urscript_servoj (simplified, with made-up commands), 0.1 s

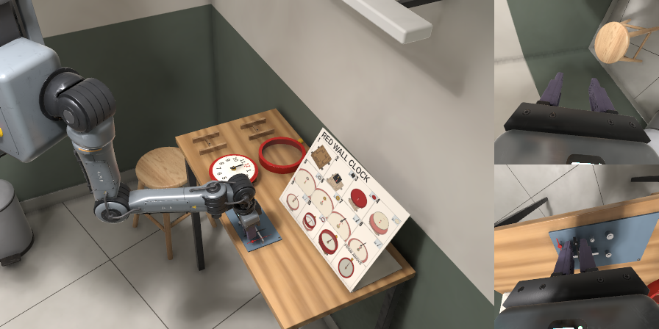R joints -2 -6 53 100 -17 -87 -3, 307 -525 33, 11 -7 -99, 54 84 0, 16. L joints -32 -4 -3 123 6 -35 72, 416 227 129, 82 2 -57, -57 20 -80, 50. Torso joints 587. Base. Camera -573 -1083 1279, 62 40 -68, 54 -84 0
right: servoj([-0.0327, -0.0973, 0.9165, 1.7532, -0.2957, -1.5262, -0.0586])
right: rq_move(212)
left: servoj([-0.5672, -0.0636, -0.0570, 2.1430, 0.0963, -0.6130, 1.2577])
left: rq_move(119)
set_torso([0.587])
set_base([0.000, 0.000, 0.0000])

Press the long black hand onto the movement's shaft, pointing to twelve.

right: servoj([-0.0343, -0.0988, 0.9160, 1.7553, -0.2957, -1.5262, -0.0581])
right: rq_move(255)
set_base([0.000, 0.000, 0.0003])
